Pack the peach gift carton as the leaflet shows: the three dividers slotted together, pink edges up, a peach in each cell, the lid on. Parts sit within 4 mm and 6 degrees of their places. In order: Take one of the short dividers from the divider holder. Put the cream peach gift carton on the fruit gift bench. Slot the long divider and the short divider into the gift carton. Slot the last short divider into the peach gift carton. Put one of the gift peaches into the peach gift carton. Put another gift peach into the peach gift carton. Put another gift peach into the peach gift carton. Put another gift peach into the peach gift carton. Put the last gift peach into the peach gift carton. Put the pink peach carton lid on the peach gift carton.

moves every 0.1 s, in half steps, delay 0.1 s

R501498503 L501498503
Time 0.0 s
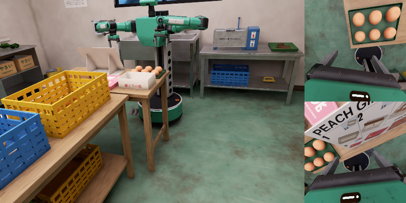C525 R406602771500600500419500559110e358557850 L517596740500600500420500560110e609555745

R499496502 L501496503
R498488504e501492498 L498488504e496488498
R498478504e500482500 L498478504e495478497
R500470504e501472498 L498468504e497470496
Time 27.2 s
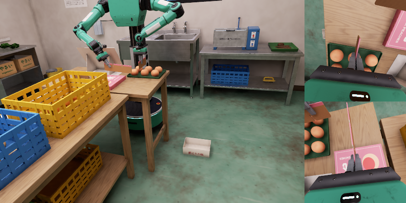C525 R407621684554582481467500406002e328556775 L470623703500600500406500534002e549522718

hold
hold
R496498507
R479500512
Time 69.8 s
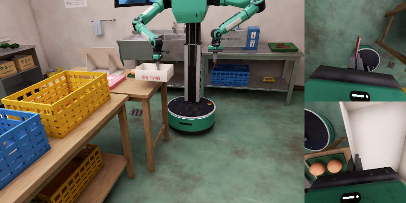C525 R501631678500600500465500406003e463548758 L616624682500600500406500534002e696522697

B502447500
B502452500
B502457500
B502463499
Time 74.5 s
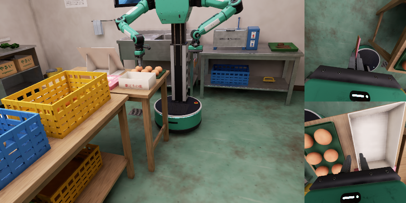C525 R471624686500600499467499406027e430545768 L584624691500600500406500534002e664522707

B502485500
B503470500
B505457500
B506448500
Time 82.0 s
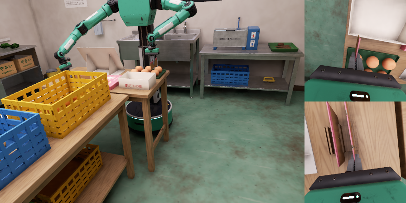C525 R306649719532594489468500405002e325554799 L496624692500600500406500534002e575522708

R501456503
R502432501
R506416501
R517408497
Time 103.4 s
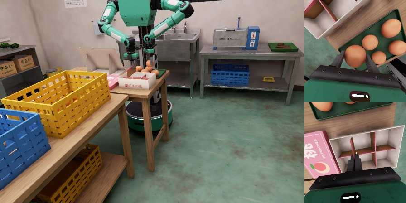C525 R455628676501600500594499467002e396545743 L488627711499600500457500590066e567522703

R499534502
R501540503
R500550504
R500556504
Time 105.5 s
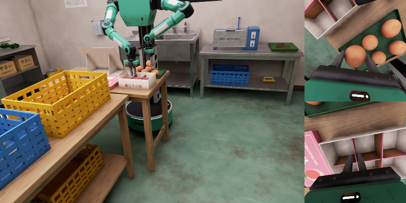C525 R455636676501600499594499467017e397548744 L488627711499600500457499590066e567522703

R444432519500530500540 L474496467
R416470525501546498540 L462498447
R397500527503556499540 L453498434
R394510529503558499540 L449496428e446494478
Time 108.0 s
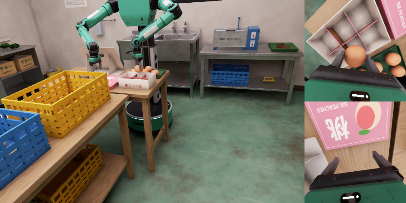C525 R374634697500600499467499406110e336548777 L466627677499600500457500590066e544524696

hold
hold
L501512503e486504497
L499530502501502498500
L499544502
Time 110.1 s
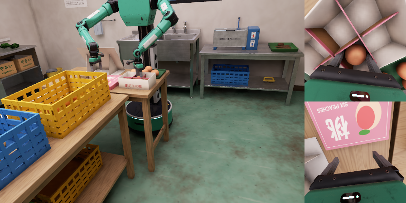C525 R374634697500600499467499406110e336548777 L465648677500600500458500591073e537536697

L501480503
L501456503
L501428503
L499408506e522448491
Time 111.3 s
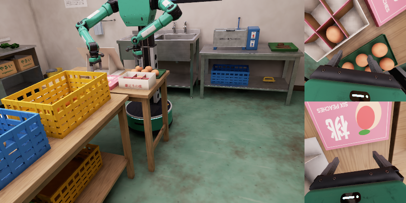C525 R374634697500600499467499406110e336548777 L464629709500600499458500591080e542527696

L495520614
L493520613
L494518611e462546508
L493518608e457548510
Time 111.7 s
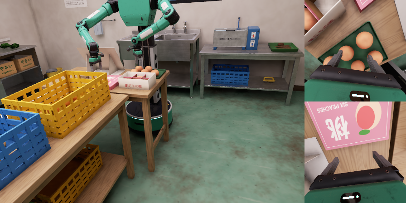C525 R374634697500600499467499406110e336548777 L462633733500600500458500591080e536537697

L493516595e463546511
L496512579e471542513
L498508557e478528509
L499504538
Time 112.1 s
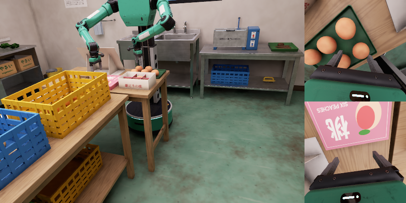C525 R374634697500600499467499406110e336548777 L461636752500600500458500591080e529546700

L500502518
hold
hold
hold
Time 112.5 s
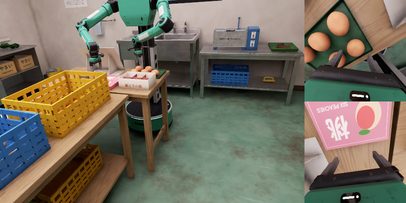C525 R374634697500600499467499406110e336548777 L461637755500600500458500591080e528547700

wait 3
L502500501
hold
hold
L502498501
hold
L500502500
L496516500
L491530500
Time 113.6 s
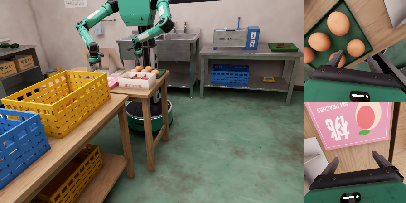C525 R374634697500600499467499406110e336548777 L461638754500600500458500591080e528548701

L494546499
L497554501
L499544502e493520510
L501526503500500500496e493510505
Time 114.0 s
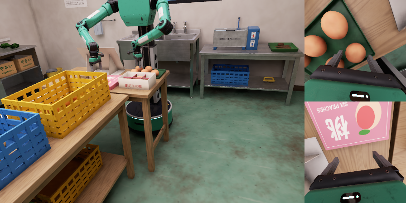C525 R374634697500600499467499406110e336548777 L460648754500600500458500591080e526553703

L502512501e499504502
L502506501499500502496e500502500
hold
L502500501500500500496
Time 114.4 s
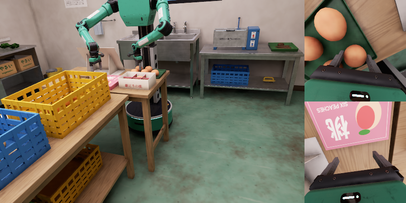C525 R374634697500600499467499406110e336548777 L460650754499600500458500591072e526554704

hold
hold
L502498501498500499496
L502498501498500499496
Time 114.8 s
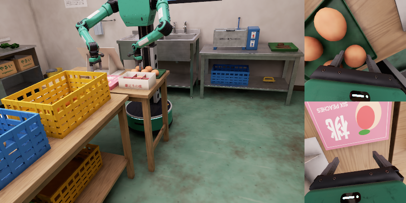C525 R374634697500600499467499406110e336548777 L460650754500600500458500591070e526554704

L501500503500500500505
hold
L501496503
L501480503500500500505
L500460500
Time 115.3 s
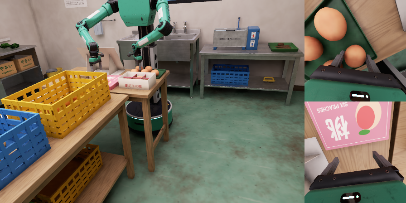C525 R374634697500600499467499406110e336548777 L460649754500600500458500591068e526553703

L501432498
L503410495e509448478
L511408474e522432473
L518420446e541426476
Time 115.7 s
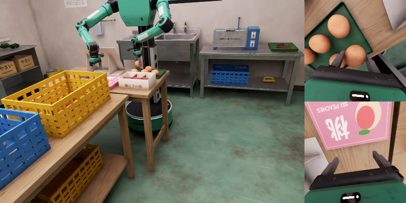C525 R374634697500600499467499406110e336548777 L460632751500600500458500591067e529543699

L528450422e560432483
L534478405e567442491
L538494398e568452498
L536498397e559460503
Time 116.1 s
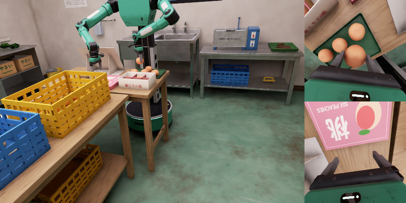C525 R374634697500600499467499406110e336548777 L467626732500600501458499591067e542530697

L535498399e547462504
L535498399e540466504
L535498399e539472506
L536498397e535476506
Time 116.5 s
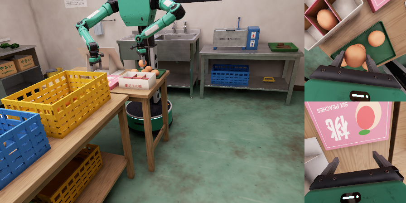C525 R374634697500600499467499406110e336548777 L474626710500600501458499591067e553523698

L538498398497500501500e526482506
L537498400e518486504
L534498401e510492503
L532498404e508494502
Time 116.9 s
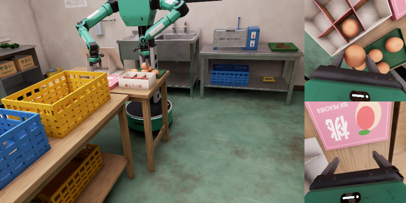C525 R375634697500600499467499406110e336548777 L481627687499600500458500591067e558520699

L529496416e500500500
L525496432e500500500
L517496453
L510498471
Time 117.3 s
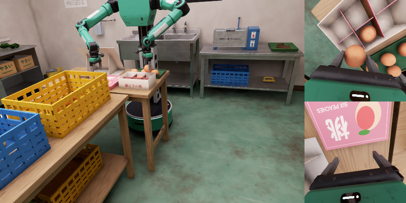C525 R375634697500600499467499406110e336548777 L486627672499600500458500591067e559519699

L504496488
hold
hold
hold
L501498503
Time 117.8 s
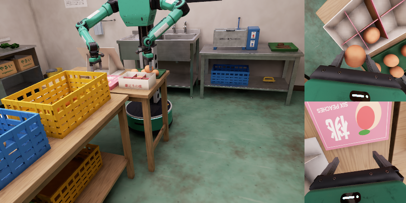C525 R374634697500600499467499406110e336548777 L486627670499600500458500591067e559519699

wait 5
L498496504
hold
hold
L499496502
hold
L499498502
L498512504501500498500
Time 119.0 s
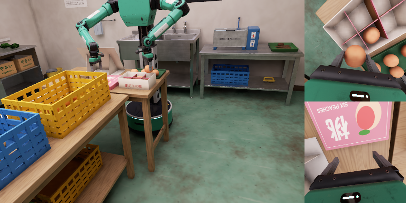C525 R375634697500600499467499406110e336548777 L486627670499600500458500591067e559520699

L496528504
L495542506
L496550503
L498550504e472532497
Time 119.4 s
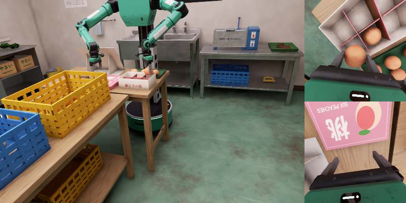C525 R374634697500600499467499406110e336548777 L485634670500600500458500591067e555525699

L501542503e475524496
L499532502
L497522501
L497518501
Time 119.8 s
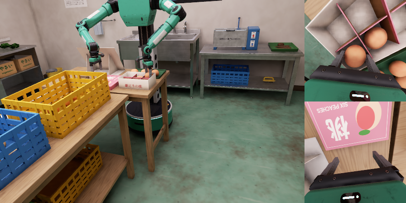C525 R375634697500600499467499406110e336548777 L485643670500600500458500591067e551529698

L498518504
L499514502
L501508503
L501502503
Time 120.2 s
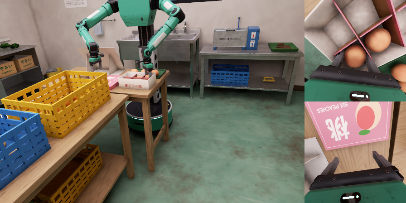C525 R374634697500600499467499406110e336548777 L485647670500600500458500591067e550532699

L501500503500500500510
L501498503500500500505
hold
L501496503
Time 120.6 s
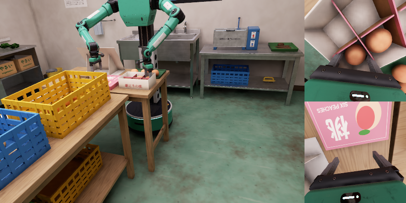C525 R374634697500600499467499406110e336548777 L485648670500600500458500591072e550532699

hold
hold
L501500503
hold
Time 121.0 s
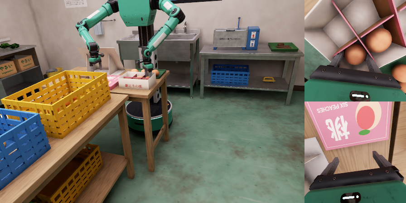C525 R374634697500600499467499406110e336548777 L485648670500600500458500591072e550532699

hold
L499478502
L499456502
L499428502e516458495
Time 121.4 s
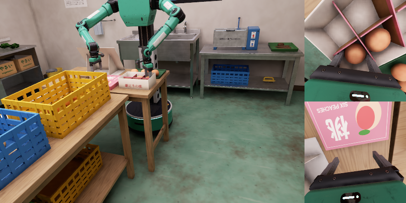C525 R374634697500600499467499406110e336548777 L485644670500600500458500591072e552530699

L501412507e522446496
L500412531
L498428562500500500508
L497464586
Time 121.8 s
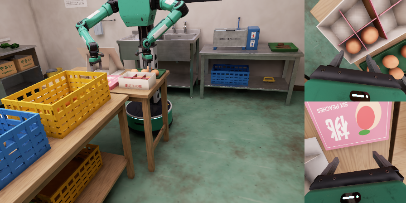C525 R374634697500600499467499406110e336548777 L485627676500600500458500591077e559519699

L498498602
L498516611e504514504
L498518611e503516504
L498518611e496522503
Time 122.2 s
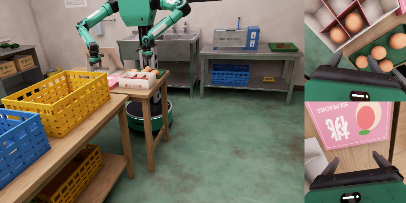C525 R374634697500600499467499406110e336548777 L485628699500600499458500591080e562521701

L500520612e494532504
L498520611e492534503
L498520611e486538502
L499518609
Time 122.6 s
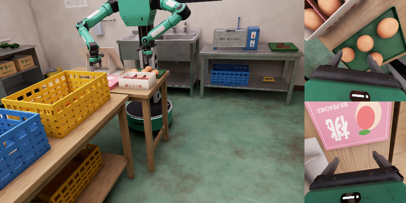C525 R374634697500600499467499406110e336548777 L485632722500600500458500591080e561528701

L498518606
L498516593
L499512578
L499508555e483526503
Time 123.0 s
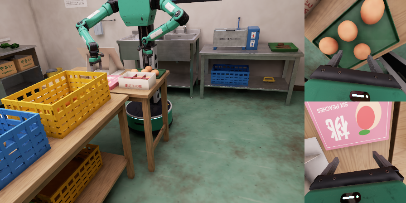C525 R374634697500600499467499406110e336548777 L485636742500600500458500591080e557538703

L500506536e488516501
Le496506500
L501500507
L501498503
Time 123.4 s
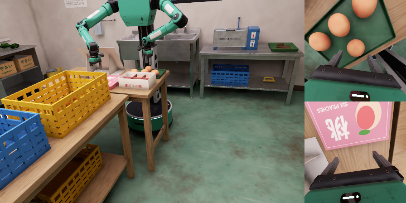C525 R374634697500600499467499406110e336548777 L485637746500600500458500591080e556540703

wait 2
L499498502
L499502502
L499516502
L498532504
L496548503
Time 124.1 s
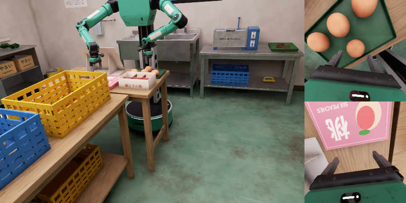C525 R374634697500600499467499406110e336548777 L484640746500600500458500591080e555543704

L499554502e484526505
L501542503e487518503
L501526503499500502496e494512504
L502512501
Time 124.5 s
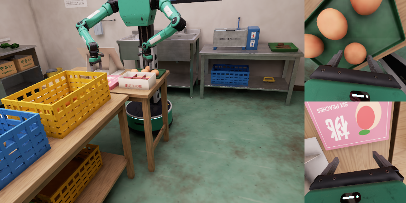C525 R374634697500600499467499406110e336548777 L484650746499600500458500591079e552547705

L502504501500500500496
L499502502500500500496
L499500502
L501500503500500500496
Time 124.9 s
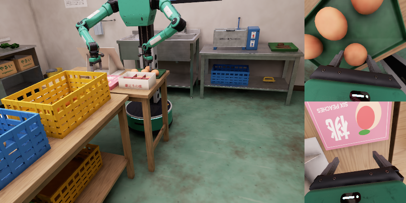C525 R374634697500600499467499406110e336548777 L484650746499600500458500591073e552548705

hold
hold
L501500503500500500496
L501500503500500500496
L501500503500500500505
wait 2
L500500500500500500505
hold
L500496500
L501480503
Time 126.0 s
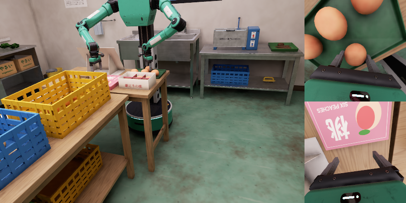C525 R374634697500600499467499406110e336548777 L484650746499600500458500591068e553548705

L499458502
L498428499
L495406493e512444481
L483404471e503434477
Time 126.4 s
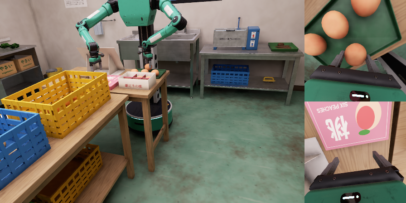C525 R374634697500600499467499406110e336548777 L484639746499600500458500591068e555540703

L469422446e492436476
L456452422e479448479
L448480407e471462481
L448494402e468474484
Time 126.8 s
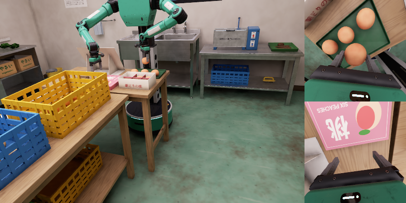C525 R374634697500600499467499406110e336548777 L477626733500600500458500591068e552529699

L448498402e465480485
L448498402e460486487
L446496402e457490487
L447498404e456496489
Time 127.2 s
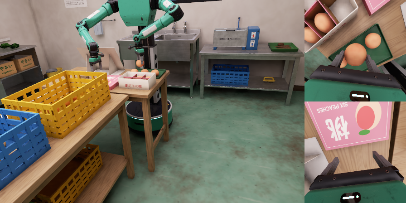C525 R374634697500600499467499406110e336548777 L465626711500600501458499591068e544526696

L447498404e449498490
L448498402e448502492
L448498402e443506494
L450498403e444508496
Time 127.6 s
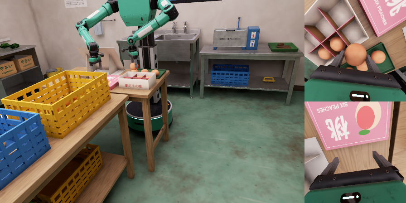C525 R374634697500600499467499406110e336548777 L453626690500600501458499591068e533526694

L451496406e440512499
L458498419e441516502
L466498434e449514504
L478498455
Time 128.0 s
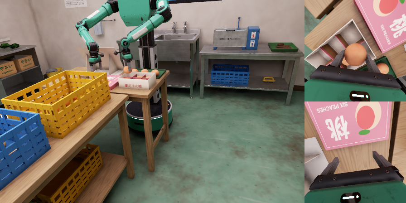C525 R374634697500600499467499406110e336548777 L442626671500600501458499591068e521528694

L487498473
L495498488
hold
hold
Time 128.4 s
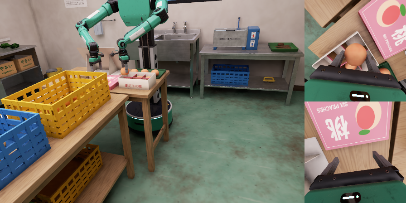C525 R374634697500600499467499406110e336548777 L439627665500600500458500591068e518529695

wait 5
L504496502
hold
L502496501
hold
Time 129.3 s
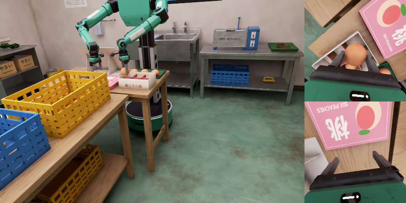C525 R374634697500600499467499406110e336548777 L439627665500600500458500591068e518529695

L499500502
L498512499
L497528496
L497542496
L497550501
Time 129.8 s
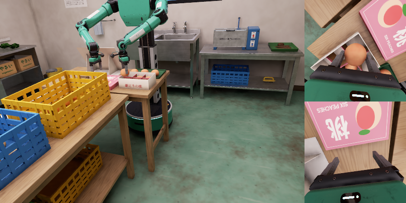C525 R374634697500600499467499406110e336548777 L439631664500600500458500591068e515534696

L499550502
L501544503e474530512
L505532503
L507520504
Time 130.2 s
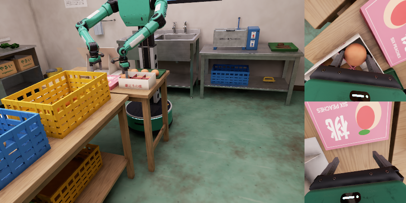C525 R374634697500600499467499406110e336548777 L438642664500600500458500591068e512540698

L504518504500498500500
L503520504
L501516503
L500508500
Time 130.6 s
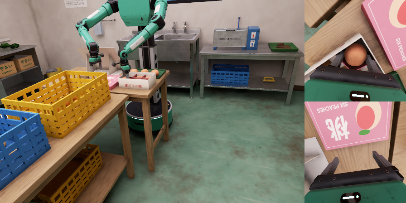C525 R374634697500600499467499406110e336548777 L439647665500600500457500590068e511543700

hold
L503498504500500500510
L503498504500500500504
hold
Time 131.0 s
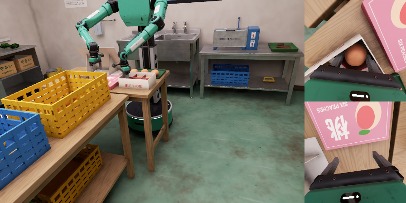C525 R374634697500600499467499406110e336548777 L439648664500600500457500590078e510543700

L502498501
hold
hold
hold
